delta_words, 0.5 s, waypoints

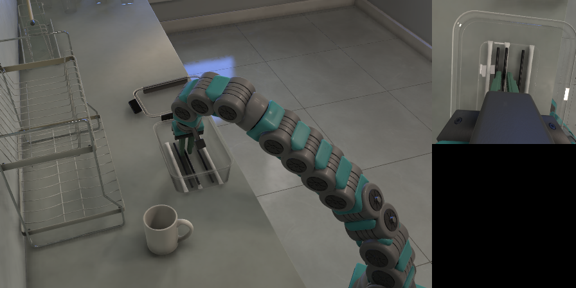R -89 903 1048, -10 95 29, 95 0 33, 12. Camera 1699, 0 64 77, 100 0 0

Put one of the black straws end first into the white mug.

R down 1 close 4
